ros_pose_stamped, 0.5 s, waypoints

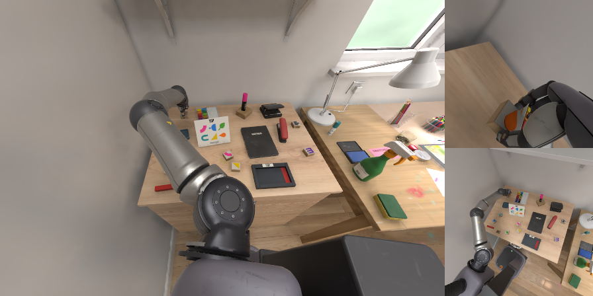R 350 -710 881, 0 0 -100, 24 -97 0, 22, tips 13 14 105, 13 61 105, 5 37 56, -8 34 51. Base. Head -83 52. Camera 59 -77 1409, 7 -61 -79, -99 -12 0
pose: {position: {x: 0.3501, y: -0.7097, z: 0.8812}, orientation: {x: 0.993, y: 0.119, z: 0.002, w: 0.000}}
gripper: {position: 0.0222}
thumb: {thumb_x: 0.0127, thumb_y: 0.0142, thumb_z: 0.1045}
index: {index_x: 0.0131, index_y: 0.0612, index_z: 0.1050}
middle: {middle_x: 0.0053, middle_y: 0.0368, middle_z: 0.0563}
ring: {ring_x: -0.0085, ring_y: 0.0339, ring_z: 0.0505}
base: {forward: 0.0000, left: 0.0000, turn_left: 0.000}
head: {pan: -1.451, tilt: 0.902}

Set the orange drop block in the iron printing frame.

pose: {position: {x: 0.3500, y: -0.7107, z: 0.8824}, orientation: {x: 0.993, y: 0.119, z: 0.001, w: 0.000}}
gripper: {position: 0.0073}
thumb: {thumb_x: 0.0139, thumb_y: 0.0318, thumb_z: 0.1013}
index: {index_x: 0.0150, index_y: 0.0442, index_z: 0.1009}
middle: {middle_x: 0.0053, middle_y: 0.0373, middle_z: 0.0532}
ring: {ring_x: -0.0085, ring_y: 0.0349, ring_z: 0.0480}
base: {forward: 0.0013, left: 0.0022, turn_left: -0.013}
